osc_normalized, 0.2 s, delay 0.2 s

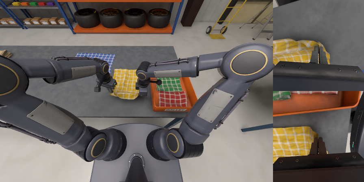R 354 -39 911, 0 0 -100, -100 2 0, 2. L 378 181 915, 0 0 -100, 32 95 0, 3. Base. Head 0 58. Camera 41 0 1452, 53 0 -85, 0 -100 0

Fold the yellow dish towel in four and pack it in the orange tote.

[0.043, 0.001, 0.045, 0.000, 0.000, 0.000, 1.00, 0.033, 0.011, 0.037, 0.000, -0.001, 0.198, 1.00, 0.000, 0.000, 0.000, 0.000, 0.000]
